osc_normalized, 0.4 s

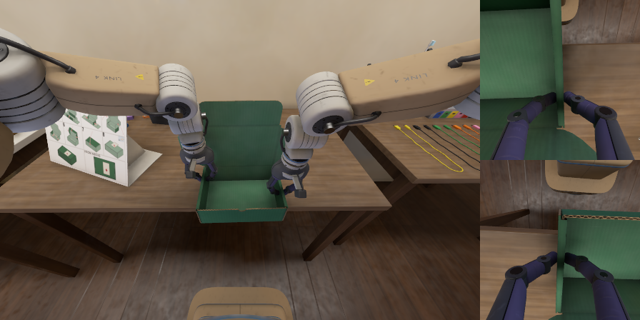R 402 -127 69, 9 0 -100, -3 100 0, 4, tips 0 -10 146, 0 11 145. L 456 120 69, 9 0 -100, -3 100 0, 6, tips 0 12 146, 0 -11 146. Base. Head 0 44. Camera 116 0 484, 72 0 -70, 0 -100 0

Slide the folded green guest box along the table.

[0.003, -0.001, 0.028, 0.000, 0.000, 0.000, 1.00, 0.000, 0.000, 0.000, 0.000, 0.000, 0.000, -0.002, -0.001, 0.029, 0.000, 0.000, 0.000, 1.00, 0.000, -0.038, -0.021, 0.000, 0.056, -0.030, 0.000, 0.000, 0.000, 0.000, 0.000]
